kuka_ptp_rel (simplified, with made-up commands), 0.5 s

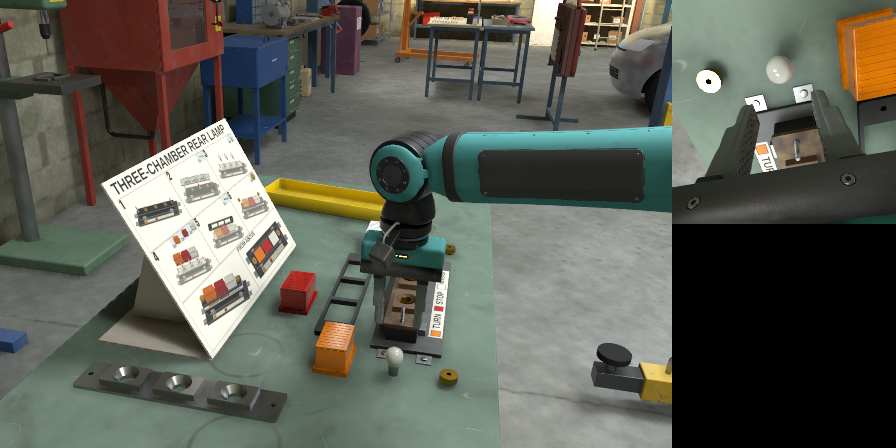R joints 47 -14 115 0 78 66, 367 -330 89, 0 0 -100, 92 -40 0, 44. Camera 604 386 546, -18 -90 -39, -98 18 3

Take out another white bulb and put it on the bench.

PTP_REL {A1 10.61, A2 5.26, A3 -8.72, A4 0.01, A5 3.46, A6 -10.62}
